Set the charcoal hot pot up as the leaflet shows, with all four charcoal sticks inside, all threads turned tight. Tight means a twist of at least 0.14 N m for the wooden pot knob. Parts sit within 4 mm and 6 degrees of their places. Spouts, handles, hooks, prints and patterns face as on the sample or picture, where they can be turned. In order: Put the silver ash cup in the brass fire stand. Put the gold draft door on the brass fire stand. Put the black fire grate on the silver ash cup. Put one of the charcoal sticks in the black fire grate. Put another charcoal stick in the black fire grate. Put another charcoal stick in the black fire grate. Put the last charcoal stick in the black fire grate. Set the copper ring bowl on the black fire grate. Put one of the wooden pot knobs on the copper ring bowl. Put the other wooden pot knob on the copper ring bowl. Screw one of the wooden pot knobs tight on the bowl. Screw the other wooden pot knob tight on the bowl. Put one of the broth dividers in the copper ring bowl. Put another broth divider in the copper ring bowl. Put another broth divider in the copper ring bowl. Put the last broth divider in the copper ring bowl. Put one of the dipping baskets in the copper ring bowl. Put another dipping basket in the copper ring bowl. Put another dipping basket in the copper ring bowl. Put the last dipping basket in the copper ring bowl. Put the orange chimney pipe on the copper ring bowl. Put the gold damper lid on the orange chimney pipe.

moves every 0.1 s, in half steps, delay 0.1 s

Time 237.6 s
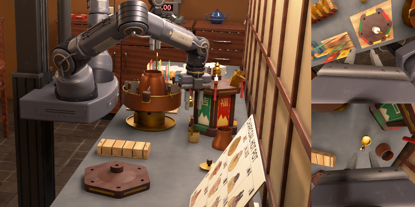C515 R539616673500600500597500526036e485530624 L500588818500600500449500414044e435490799

R498548503
R499546502
R498542499
R497538500
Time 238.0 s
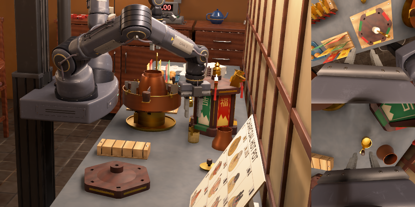C515 R539625674500600500597500525036e488533625 L500588818500600500449500414044e435490799

R497522500
hold
R500498500
hold
R498500499500500500472
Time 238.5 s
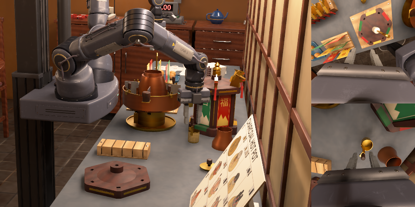C515 R539630674501600500597500525036e489536625 L500588818500600500449500414044e435490799

hold
hold
hold
hold
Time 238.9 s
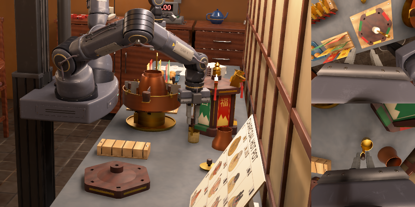C515 R539630674500600500597500525012e489536625 L500588818500600500449500414044e435490799

hold
R497494500
R499472502
R498448503500502500500e486478499
R490424513500510500500e478462503
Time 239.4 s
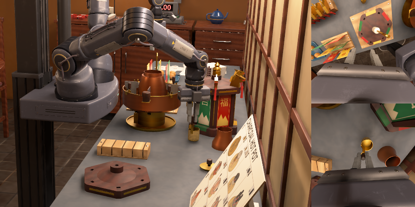C515 R539627674501600500597500525012e489535625 L500588818500600500449500414044e435490799

R479408524500522500500e473450509
R467398542500534500500
R455392557500544500500
R451390566500548500500
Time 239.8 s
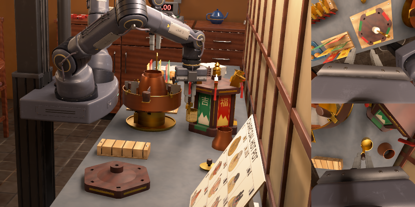C515 R535611679501600500599499511012e483525627 L500588818500600500449500414044e435490799

R451390566500550500500
R449392564502552501500
R448396566502554501500e469452536
R442408574500558500500
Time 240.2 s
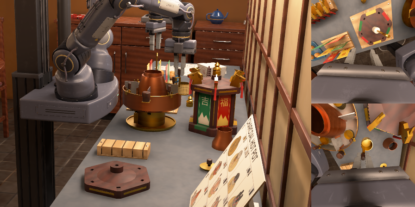C515 R524586694501600499596499471012e475511635 L500588818500600500449500414044e435490799

R436424582500566500500
R429440594500574500500
R424454600502580501500
R422474602502582501500
